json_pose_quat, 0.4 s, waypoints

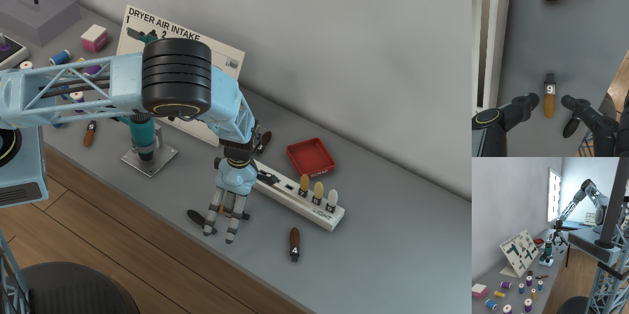R 622 -33 57, -1 -1 -100, -62 -79 1, 35, tips 0 -30 175, 30 121 160, 0 28 178, -30 125 157. Base. Camera 342 -1031 1456, 17 63 -76, 97 -25 1
{"arm": {"position": [0.622, -0.033, 0.057], "rotation": [0.006, 0.945, -0.326, -0.004], "gripper": 0.035, "thumb": [0.000, -0.030, 0.175], "index": [0.030, 0.121, 0.160], "middle": [0.000, 0.028, 0.178], "ring": [-0.030, 0.125, 0.157]}, "base": [0.000, 0.000, 0.000]}

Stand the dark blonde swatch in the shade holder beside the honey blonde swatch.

{"arm": {"position": [0.621, -0.033, 0.050], "rotation": [0.007, 0.948, -0.317, -0.003], "index": [0.030, 0.124, 0.157], "ring": [-0.030, 0.125, 0.156]}}
